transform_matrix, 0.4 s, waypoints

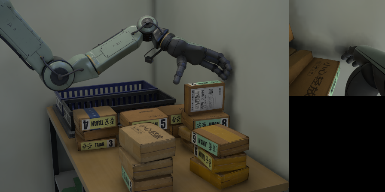R 733 -235 222, -10 -78 -61, 99 -13 0, 115, tips 19 -34 135, 28 146 135, 5 147 135, -16 146 132. Base. Camera -22 -1221 521, 46 84 -27, 88 -48 -1
matrix: 0.077 0.992 -0.102 0.733 0.609 -0.128 -0.783 -0.235 -0.789 -0.002 -0.614 0.222; gripper: 0.115; thumb: 0.019 -0.034 0.135; index: 0.028 0.146 0.135; middle: 0.005 0.147 0.135; ring: -0.016 0.146 0.132
base: 0.000 0.000 0.000

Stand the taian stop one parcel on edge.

matrix: 0.138 0.990 -0.040 0.734 0.920 -0.143 -0.366 -0.188 -0.368 0.014 -0.930 0.223; thumb: 0.020 -0.035 0.135; index: 0.028 0.146 0.134; middle: 0.005 0.147 0.136
